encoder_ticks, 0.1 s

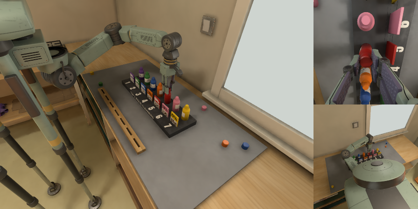R joints -24 106 84 97 73 94 16, 687 -230 132, 1 0 -100, -100 0 -1, 25. Torso joints 619. Base. Camera 242 -784 606, 43 64 -64, 84 -54 2
1778,3259,3004,3146,2884,3113,2227,25,619,0,0,2048

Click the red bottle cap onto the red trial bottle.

1780,3263,3000,3140,2874,3122,2230,17,618,0,0,2048
